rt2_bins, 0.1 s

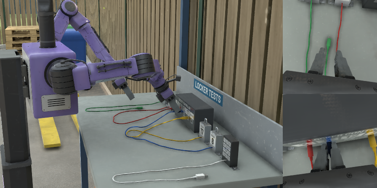R 637 16 937, 54 -7 -84, -13 -99 0, 11. L 491 252 954, 52 -14 -84, -25 -97 1, 26. Base. Camera -169 -1589 1506, 35 90 -27, 93 -36 0

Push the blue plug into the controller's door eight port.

0 128 128 128 128 128 128 254 128 128 128 128 128 128 183 128 128 128
